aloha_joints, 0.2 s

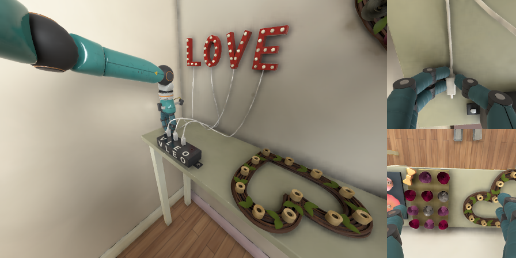R joints 79 64 -58 116 94 -96 -21, 396 -191 242, 0 0 -100, 0 100 0, 126, tips 0 -75 146, 12 74 147, -12 74 147. L joints 55 58 -54 54 -100 75 -99, 520 472 17, 0 -1 -100, -22 -97 1, 6, tips 0 11 144, 12 -10 145, -12 -12 146. Torso joints 487. Base. Head 39 29. Camera 179 57 310, 68 55 -48, 63 -78 0
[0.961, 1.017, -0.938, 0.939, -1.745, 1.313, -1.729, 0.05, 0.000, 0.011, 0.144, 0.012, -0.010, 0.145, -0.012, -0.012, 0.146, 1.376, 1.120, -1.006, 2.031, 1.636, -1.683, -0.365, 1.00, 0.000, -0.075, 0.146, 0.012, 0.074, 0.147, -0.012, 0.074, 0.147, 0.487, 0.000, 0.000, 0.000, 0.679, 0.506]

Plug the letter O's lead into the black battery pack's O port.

[0.948, 1.074, -0.924, 1.033, -1.739, 1.316, -1.679, 0.00, 0.000, -0.012, 0.132, 0.012, 0.007, 0.137, -0.012, 0.006, 0.137, 1.376, 1.121, -1.006, 2.033, 1.637, -1.683, -0.364, 1.00, 0.000, -0.075, 0.146, 0.012, 0.074, 0.147, -0.012, 0.074, 0.147, 0.487, 0.000, 0.000, 0.000, 0.678, 0.506]
